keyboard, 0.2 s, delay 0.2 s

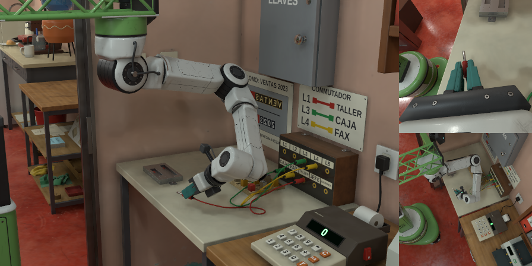R -29 615 1502, -57 62 54, 69 -1 73, 12. Base. Camera 664, 0 27 96, 100 0 0

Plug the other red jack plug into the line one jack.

> d4 r10 s1 e8 x12
